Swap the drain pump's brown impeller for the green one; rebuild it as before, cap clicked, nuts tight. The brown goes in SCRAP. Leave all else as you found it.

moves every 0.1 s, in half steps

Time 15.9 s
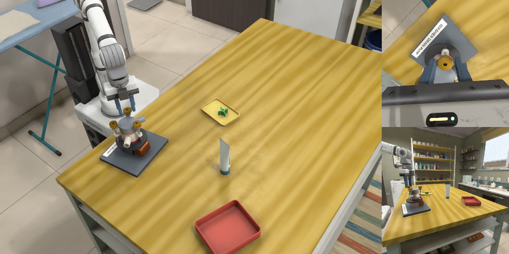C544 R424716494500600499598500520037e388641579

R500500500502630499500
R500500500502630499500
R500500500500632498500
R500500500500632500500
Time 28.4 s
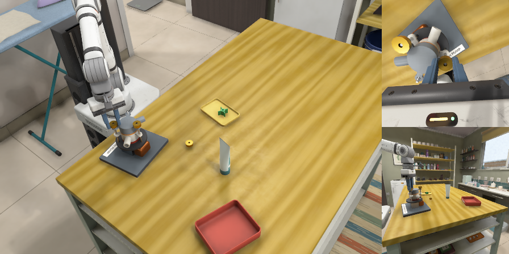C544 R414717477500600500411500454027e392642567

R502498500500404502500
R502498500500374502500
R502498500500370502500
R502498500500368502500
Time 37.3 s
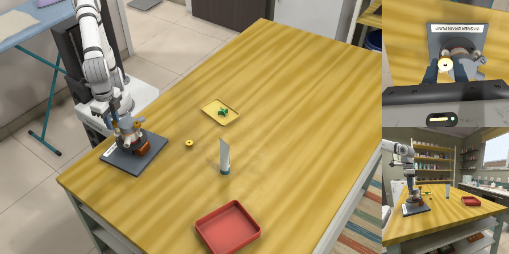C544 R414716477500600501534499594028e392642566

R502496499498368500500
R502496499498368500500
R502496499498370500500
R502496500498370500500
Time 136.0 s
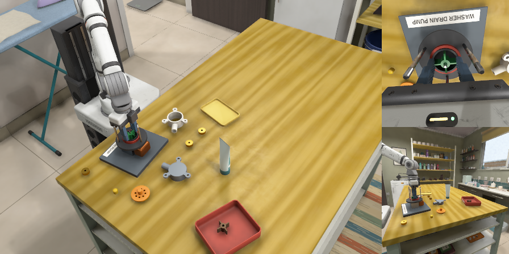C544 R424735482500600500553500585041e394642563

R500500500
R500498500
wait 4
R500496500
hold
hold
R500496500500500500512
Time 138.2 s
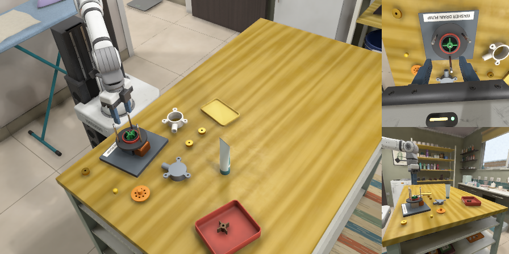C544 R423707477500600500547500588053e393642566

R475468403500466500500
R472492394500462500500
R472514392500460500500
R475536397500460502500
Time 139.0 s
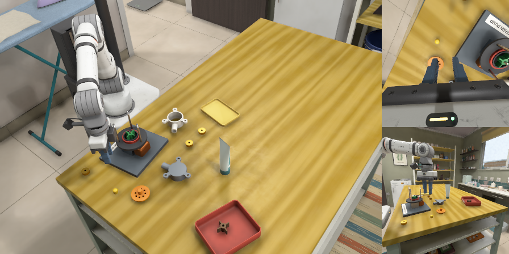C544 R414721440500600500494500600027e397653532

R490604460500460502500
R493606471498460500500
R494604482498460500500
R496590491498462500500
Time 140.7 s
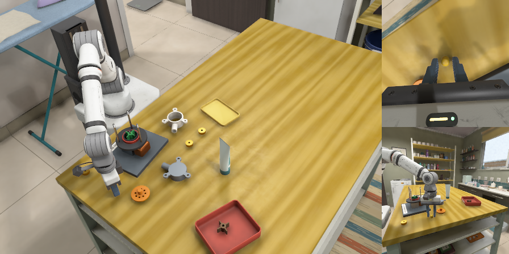C544 R413755435500600500455499589027e399661519

hold
hold
R500500500500500500473
hold
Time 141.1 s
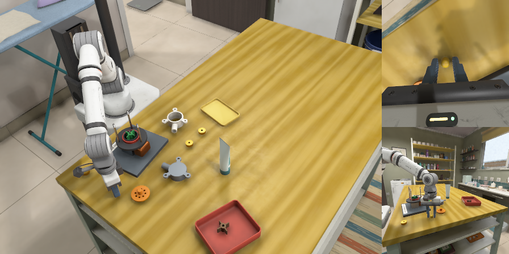C544 R413755435500600500455499589025e399661519

hold
hold
hold
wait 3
R500490500
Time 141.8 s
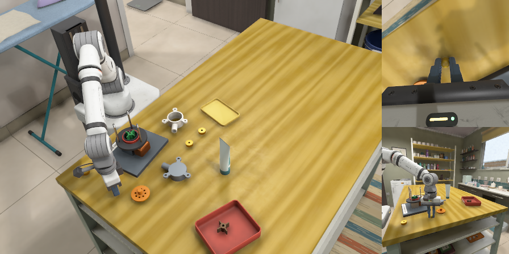C544 R413756435500600501455499589015e399661519

R500476500498498500500
R500446500498492500500
R501420502500486500500
R501400504500478500500
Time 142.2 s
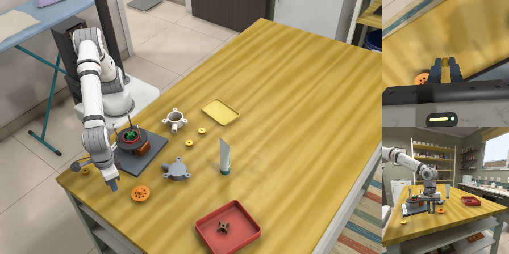C544 R413746434500600500450500587015e398659522

R500394506500472500500
R502388509500468500500
R503388511502468500500
R504390516502468500500
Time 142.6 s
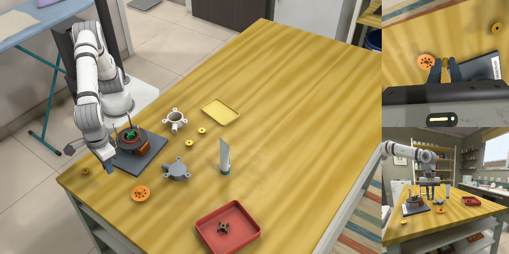C544 R414724436500600500434500575015e398655527

R505392522500468500500
R507394531500468500500
R509396537500468500500
R512404549500468500500
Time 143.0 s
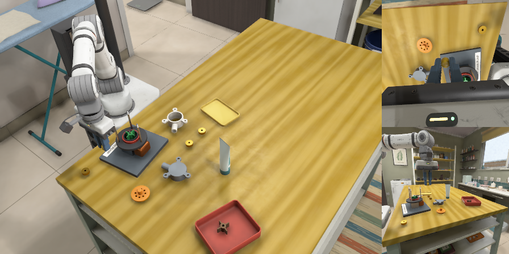C544 R415703442500600500419500558015e397652533

R517416564500468500500
R522442584500468500500
R525472597502468500500
R524508599502468500500
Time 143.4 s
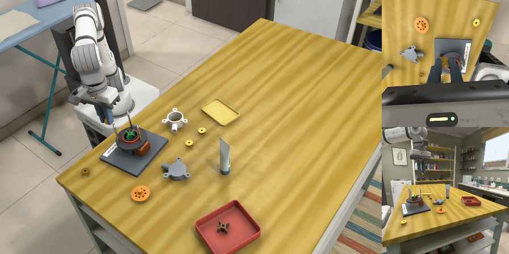C544 R419691457500600500408500539015e397647546

R523536597500468500500
R521558588500468500500
R521570580500470500500
R518580567502474500500
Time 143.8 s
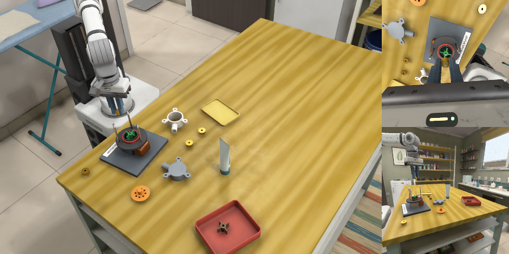C544 R423701475500600500402500517015e394642564

R514586551502480500500
R507584529500488500500
R503578511
R500560500
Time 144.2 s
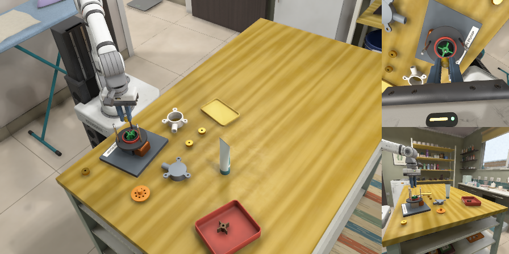C544 R425717482499600500400500508015e393642568

R500542498
R498520500
hold
hold
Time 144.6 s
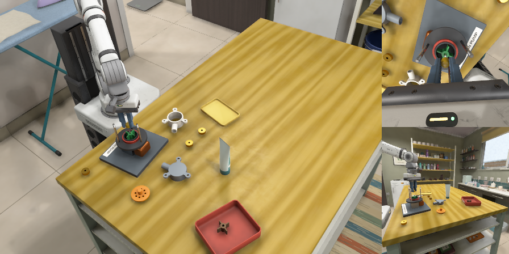C544 R424723482500600500400500508015e393642567

hold
hold
R500510500
R500522500
R500534498
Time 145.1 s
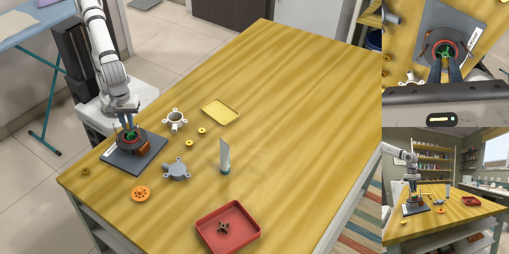C544 R424725482500600500400500508015e393642567

R500538498
R500534500
R500526500
hold
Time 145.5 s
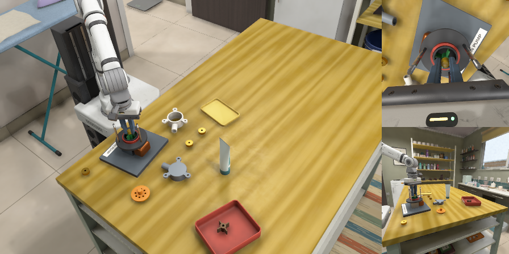C544 R424731482500600500400500508015e394642565

hold
R500514500
R500520500
R500526500
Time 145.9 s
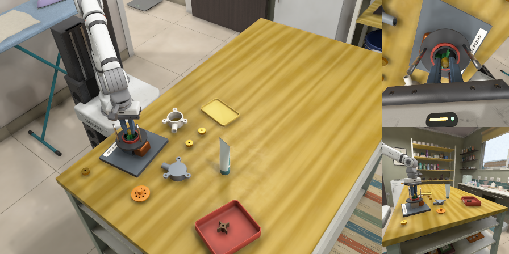C544 R424731482500600499400500508015e394642565

R500532500
hold
R500532500
hold
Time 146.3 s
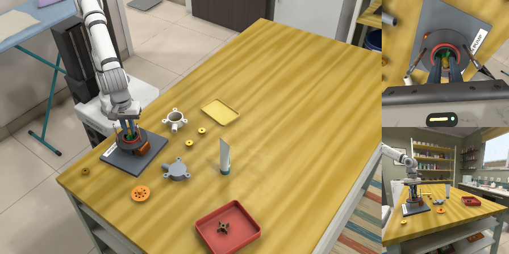C544 R424731482500600499400500508015e394642565

hold
R500520500
R500510500
R500500500
R500494500
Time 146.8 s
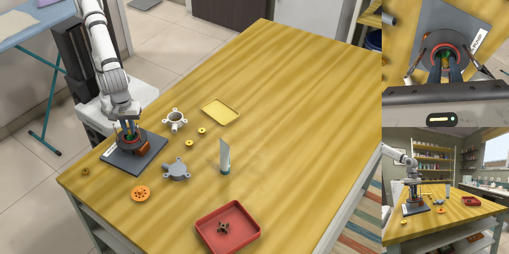C544 R424731482500600500400500508015e394642565

R500492500
hold
hold
R500492500500500500512
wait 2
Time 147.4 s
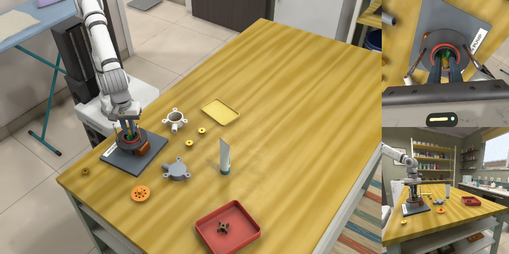C544 R425731482500600500400500508016e394642565

hold
hold
hold
R500494500
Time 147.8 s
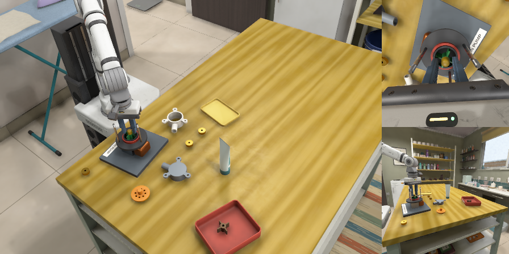C544 R425730482500600500400500508027e394642565

R500480500
R500462500
R500444502
R500432502
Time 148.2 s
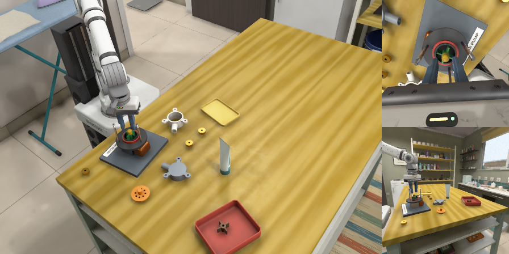C544 R425723482500600500400500508027e393642567

R500426500
R514430512
R535438532
R558454554500500498540
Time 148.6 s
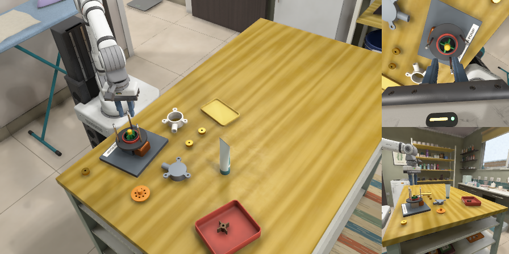C544 R427710485499600500400500508027e392641570

R573470568500500498540
R579492572500500500540
R581506572500500500537
R579524572
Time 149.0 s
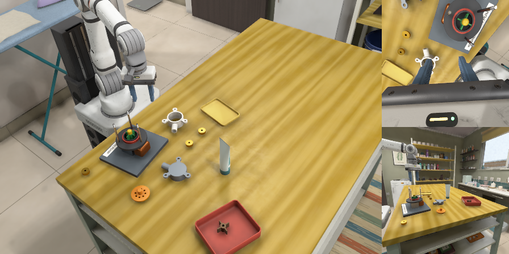C544 R442706498499600499400500508056e390641576

R575538569
R568554563
R562570555502500499500
R552584546
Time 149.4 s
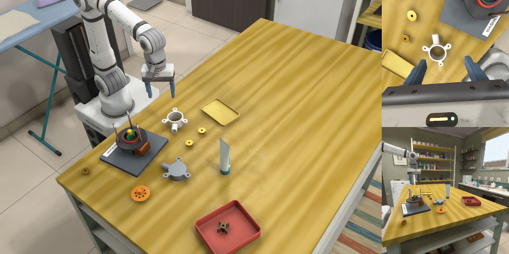C544 R456716511499600499400500508075e391641576

R542594538
R530598526
R518600517
R510586509
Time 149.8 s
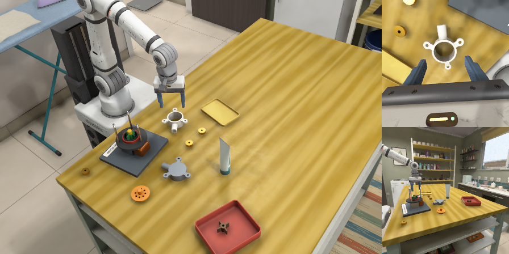C544 R463735517500600500400500508075e396642572

R505564505
R501538502
hold
hold
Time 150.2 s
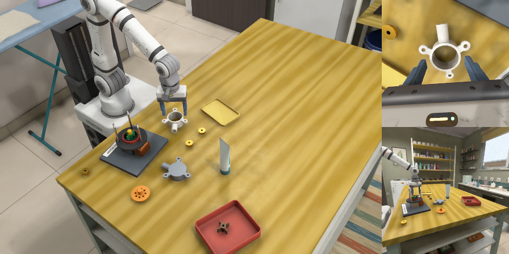C544 R463745518500600500400500508075e399642570

hold
hold
R501492511
R502482523
R504468540
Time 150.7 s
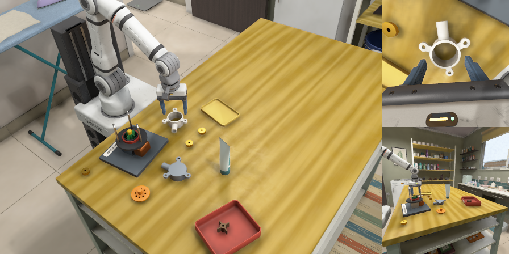C544 R463743520500600500400500508075e398642571

R504460549
R503464544
R502474533
R502488517
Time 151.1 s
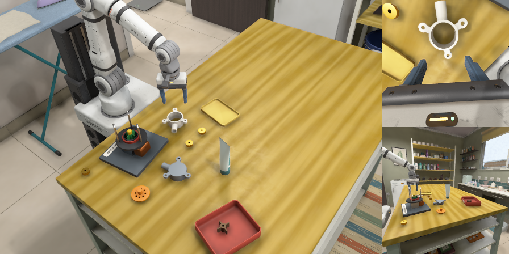C544 R464736528500600500400500508075e392641576

R500496506
hold
hold
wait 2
R500502500
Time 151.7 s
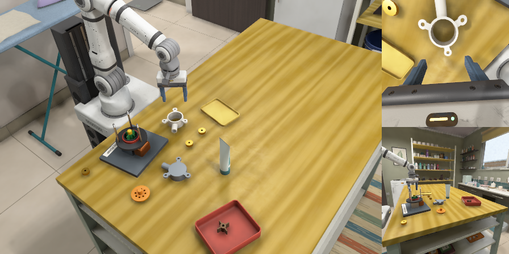C544 R464736529500600500400500508075e392641576

hold
hold
hold
R498510483
R497522464500498500500
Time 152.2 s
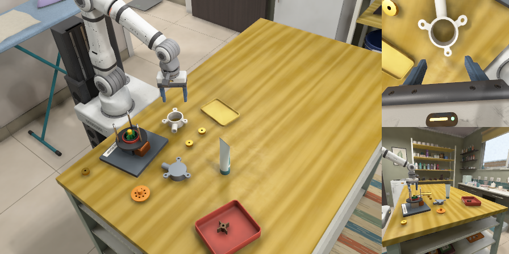C544 R464737528500600500400500508075e393641576

R496540443
R497552439
R496554458
R498548483
